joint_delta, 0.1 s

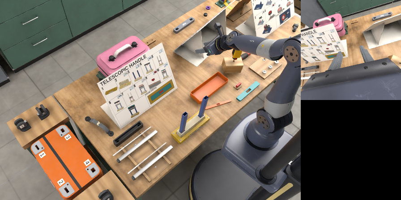R joints 18 13 108 -140 -19 129, 527 -102 1143, 70 0 -71, -1 -100 0, 56. Torso joints 587. Base. Camera 17 788 2189, 38 -39 -84, -72 -70 0

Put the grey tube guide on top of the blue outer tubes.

B531452511
